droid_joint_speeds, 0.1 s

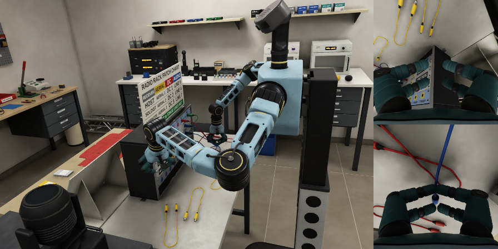R joints 78 61 -119 100 78 -51 24, 405 -307 837, -1 4 -100, 94 34 0, 0, tips 19 -5 109, 19 7 109, -19 10 105, -19 -7 105. L joints 16 65 -13 111 -102 82 68, 471 315 1037, 26 -29 -92, 74 67 0, 21, tips 19 18 109, 19 -19 109, -19 -19 109, -19 19 109. Torso joints 804. Base. Camera -21 1137 1607, 36 -85 -38, -93 -36 -8

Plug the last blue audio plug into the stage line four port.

[0.00, 0.00, 0.00, 0.02, -0.03, -0.02, 0.05, 1.00, 0.000, 0.000, 0.000, 0.000, 0.000, 0.000, 0.000, -0.008, 0.011, 0.000, 0.003, 0.013, 0.00, 0.00, 0.00, 0.00, 0.00, 0.00, 0.00, 0.81, 0.000, 0.000, 0.000, 0.000, 0.000, 0.000, 0.000, 0.000, 0.000, 0.000, 0.000, 0.000, 0.000, 0.000, 0.000, 0.00]
